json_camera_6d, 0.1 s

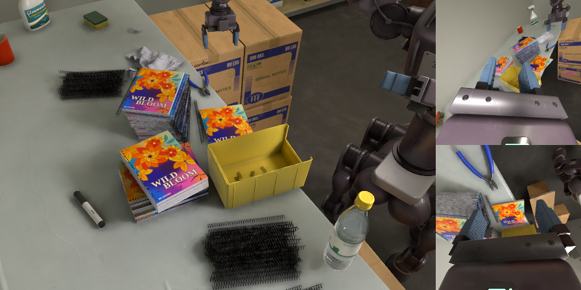R 9 -354 1373, 1 79 61, 98 -14 17, 94. L 376 -141 883, -90 -33 27, 33 -12 94, 44. Camera 939, 1 -69 -73
{"right": {"position": [0.009, -0.354, 1.373], "rotation": [-0.218, -0.594, 0.775, 0.976, -0.142, 0.166], "gripper": 0.094}, "left": {"position": [0.376, -0.141, 0.883], "rotation": [0.273, -0.938, -0.215, 0.327, -0.120, 0.937], "gripper": 0.044}}

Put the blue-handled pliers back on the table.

{"right": {"position": [0.014, -0.361, 1.365], "rotation": [-0.206, -0.607, 0.767, 0.979, -0.137, 0.154], "gripper": 0.094}, "left": {"position": [0.376, -0.141, 0.883], "rotation": [0.272, -0.938, -0.215, 0.327, -0.120, 0.937], "gripper": 0.044}}
